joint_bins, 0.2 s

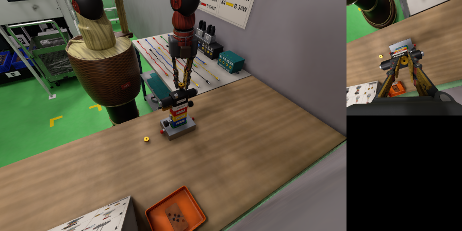R joints -7 11 33 91 -1 44 41, 583 70 270, 1 -1 -100, 55 84 0, 23. Torso joints 330. Base. Camera 937 -314 650, -48 46 -74, 69 72 0

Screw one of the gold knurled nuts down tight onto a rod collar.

128 128 128 128 128 128 210 26 128 128 128 128
